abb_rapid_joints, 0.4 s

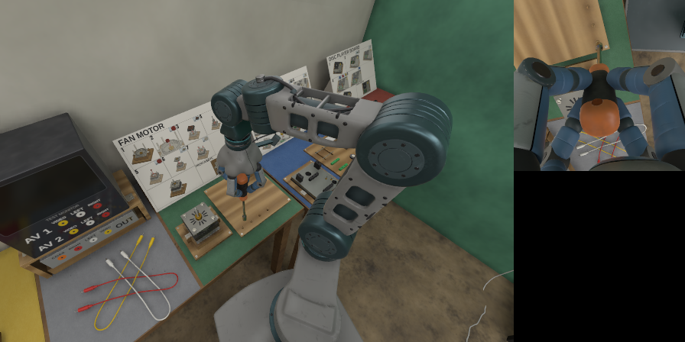R joints 42 -76 -15 121 0 74 -103, 393 30 1059, 0 0 -100, -73 68 0, 27, tips 0 -23 157, 24 0 157, 0 23 157, -22 0 157. Torso joints 591. Base. Camera 13 134 1561, 62 -24 -75, -37 -93 0
MoveAbsJ [41.7,-75.7,-15.0,121.2,0.3,73.9,-103.5], vmax, fine, tool0;
g_MoveTo 26.9;
Set_thumb [0.0,-23.4,156.8];
Set_index [23.6,0.0,156.7];
Set_middle [0.0,22.5,157.2];
Set_ring [-22.1,0.0,156.6];
Set_torso [591.1];
Set_base [0.0,0.0,0.0];

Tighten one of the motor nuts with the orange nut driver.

MoveAbsJ [33.8,-75.3,-10.5,109.2,1.5,81.3,-83.8], vmax, fine, tool0;
g_MoveTo 12.0;
Set_thumb [0.0,-1.1,145.1];
Set_index [-8.5,0.0,137.4];
Set_middle [0.0,-11.3,135.8];
Set_ring [9.6,0.0,136.9];
Set_torso [592.4];
